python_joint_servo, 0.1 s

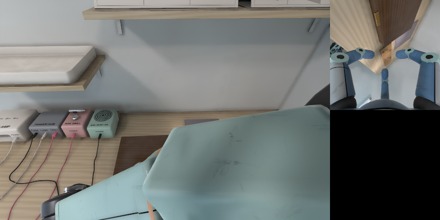R joints -63 7 123 -52 76 142, 278 194 948, 45 -54 -71, 45 -55 71, 53, tips 0 -34 135, 30 17 135, -30 17 136. Torso joints 146. Base. Head -8 39. Camera 68 198 1407, 76 -11 -64, -14 -99 0
arm.servo_j([-1.092, 0.124, 2.155, -0.911, 1.335, 2.483])
arm.gripper.move(0.053)
arm.move_thumb(0.000, -0.034, 0.135)
arm.move_index(0.030, 0.017, 0.135)
arm.move_middle(-0.030, 0.017, 0.136)
torso.move(0.146)
base.move(0.000, 0.000, 0.000)
head.move(-0.138, 0.689)

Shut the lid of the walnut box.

arm.servo_j([-1.112, 0.103, 2.145, -0.892, 1.371, 2.468])
arm.move_index(0.029, 0.017, 0.135)
head.move(-0.138, 0.687)
